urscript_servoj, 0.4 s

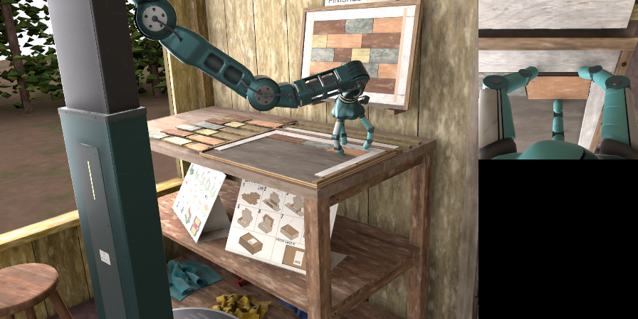R joints 40 45 59 44 -100 92, 544 -287 32, 10 -1 -100, -57 -82 -5, 76, tips 0 -46 152, 40 23 152, -40 23 152. Torso joints 617. Base. Camera -708 -1062 452, 67 68 -29, 69 -72 -8
servoj([0.7066, 0.7787, 1.0222, 0.7663, -1.7368, 1.6057])
rq_move(124)
set_thumb([0.000, -0.046, 0.152])
set_index([0.040, 0.023, 0.152])
set_middle([-0.040, 0.023, 0.152])
set_torso([0.617])
set_base([0.000, 0.000, 0.0000])

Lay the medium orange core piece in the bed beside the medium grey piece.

servoj([0.6975, 0.8089, 0.9612, 0.7614, -1.7066, 1.5888])
rq_move(125)
set_thumb([0.000, -0.045, 0.152])
set_index([0.039, 0.023, 0.152])
set_base([0.000, 0.000, -0.0003])
